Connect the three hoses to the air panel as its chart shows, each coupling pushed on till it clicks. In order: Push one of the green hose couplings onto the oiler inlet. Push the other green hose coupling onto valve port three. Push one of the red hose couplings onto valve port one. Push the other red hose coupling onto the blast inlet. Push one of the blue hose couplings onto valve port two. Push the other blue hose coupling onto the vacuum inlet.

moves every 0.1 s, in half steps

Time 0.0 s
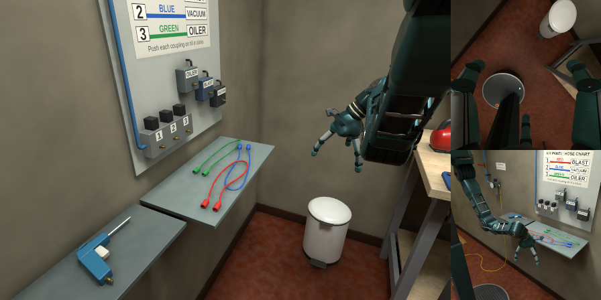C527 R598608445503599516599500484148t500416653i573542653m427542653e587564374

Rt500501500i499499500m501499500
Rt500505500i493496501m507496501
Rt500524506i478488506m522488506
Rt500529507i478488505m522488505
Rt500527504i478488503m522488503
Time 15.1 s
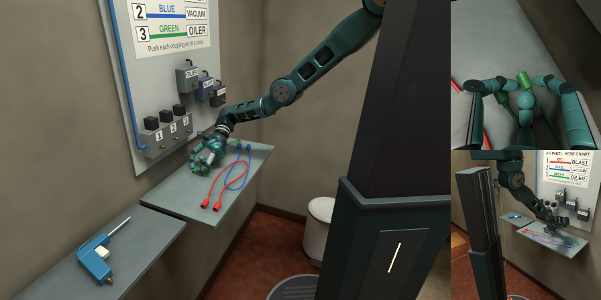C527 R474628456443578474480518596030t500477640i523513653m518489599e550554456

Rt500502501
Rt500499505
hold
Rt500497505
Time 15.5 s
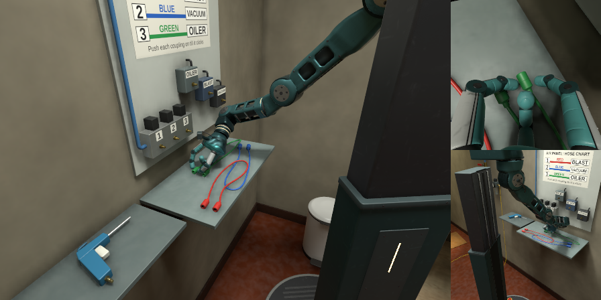C527 R474628456443578474480518596030t500477644i523513653m518489599e550554456

Ri498499500
Rt500498502i488493498
Ri481489491
Rt500514498i482489490
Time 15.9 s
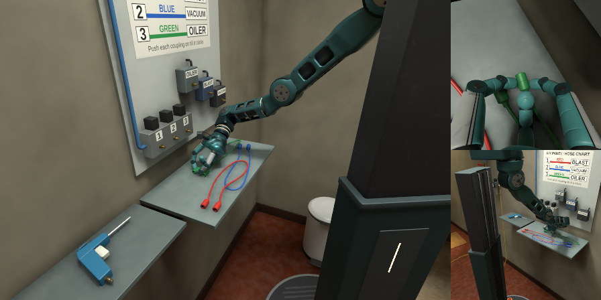C527 R474628456443578474480518596023t500475647i511506649m518489599e550554456

Rt500516497i482490488
Ri483490487
hold
hold
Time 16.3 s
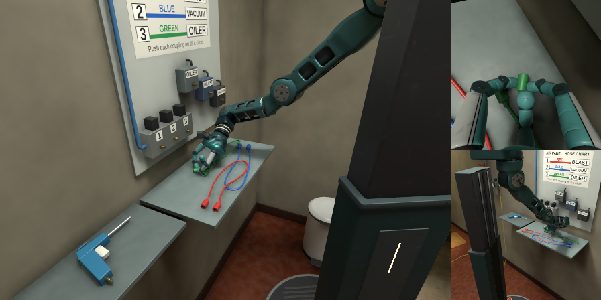C527 R474628456443578473480518596019t500476650i508504646m518489599e550554456

Ri486492490
hold
hold
Rt500493502i505503498
Rt500491499i509505499
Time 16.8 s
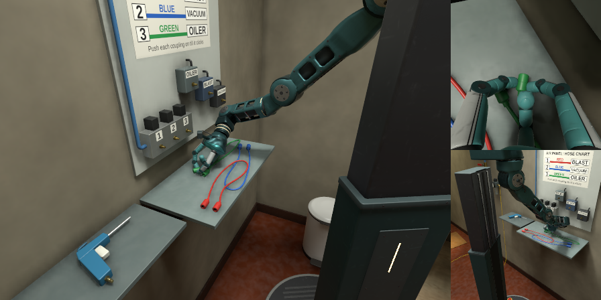C527 R474628456443578473480518596020t500476650i508505646m518489599e550554456

Rt500486498i509505500
Rt500486498i514508504
Rt500492497i511506505
Rt500506499i506503505
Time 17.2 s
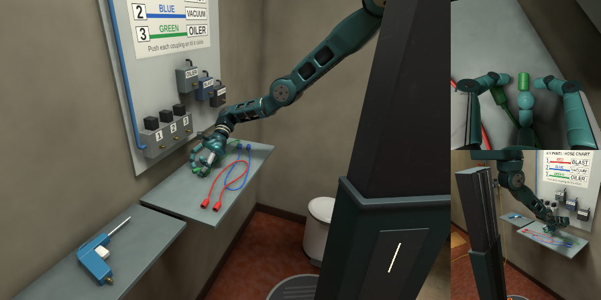C527 R474628456443578474480518596041t500460647i522513648m518489599e550554456

R500498500t500512500
Rt500511501i498499502
hold
hold
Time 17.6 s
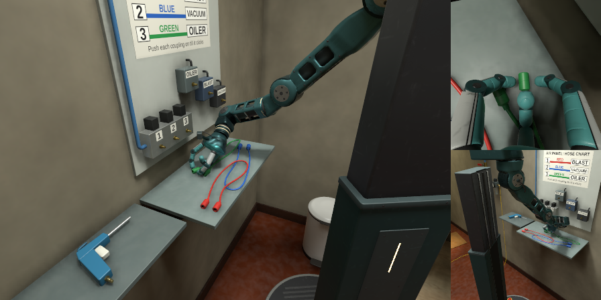C527 R474628456443578474480518596033t500472648i523513651m518489599e551554455

Rt500501500
R500498500t500504496
R500486500t500503496
R500472500t500503497
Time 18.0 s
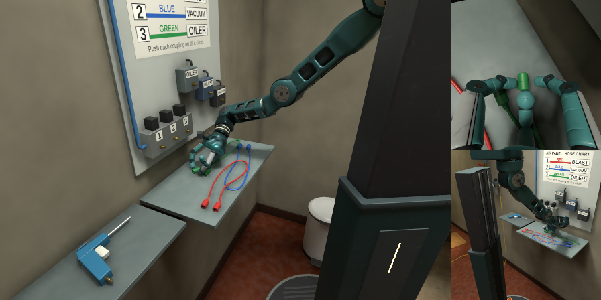C527 R473627456443578474480518596031t500476645i522513651m518489599e551555455

R500468500t500500501i500500501
R500470500t500499502
R500480500t500499502
R500488500t500499502
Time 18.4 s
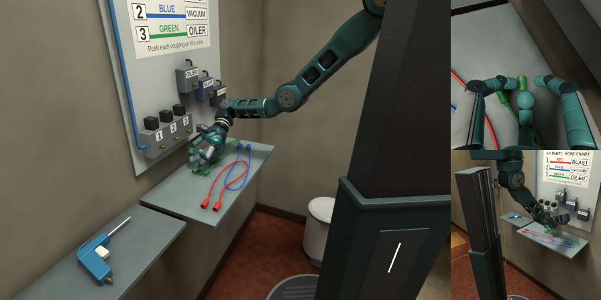C527 R473621456443578474480518596031t500475646i522513652m518489599e554558453

hold
hold
hold
R502508496500514500500
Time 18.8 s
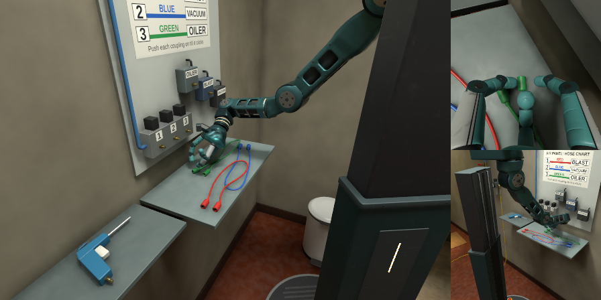C527 R473621456443578474481518597031t500475647i522513652m518489599e555559453

R505514493500530500500
R509518489500538500500
R509516491500536500500
R505520495500522500500
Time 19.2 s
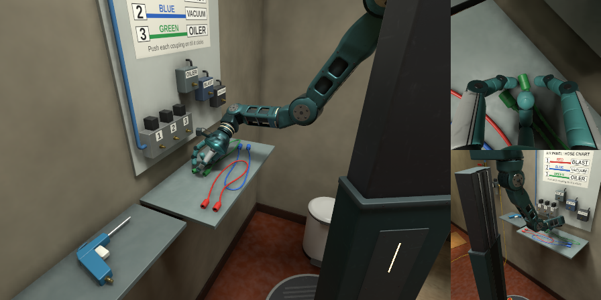C527 R475624455439578489505518598031t500475647i522513652m518489599e564567445

R502524498
R500522500
R500514500
R498506500
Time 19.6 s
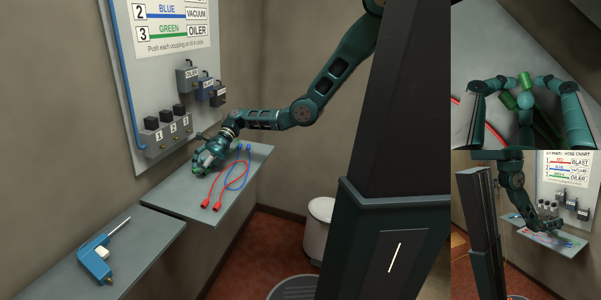C527 R475628455439578489506518598031t500475647i522513652m518489599e565567444

hold
Rt500502496
Rt500499497
Rt500501497
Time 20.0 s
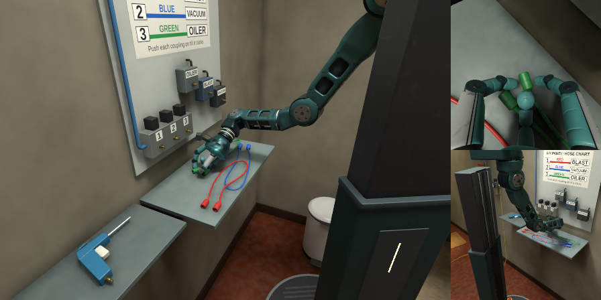C527 R475628455439578490506518598031t500475644i522513652m518489599e565567444

Rt500500501
Rt500500502
R502500500
Rt500508501i491495501
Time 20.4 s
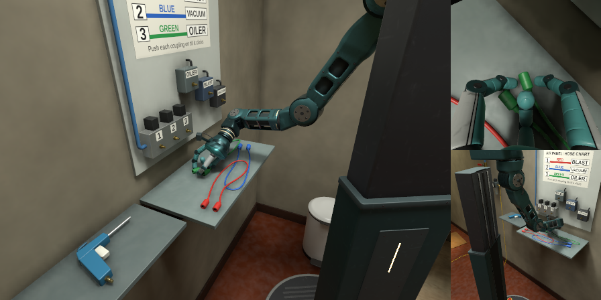C527 R475628455439578490506518598031t500475646i522513652m518489599e565567444

Ri482489491
Rt500508500i481489490
Rt500511496i482490489
Rt500515492i483490488
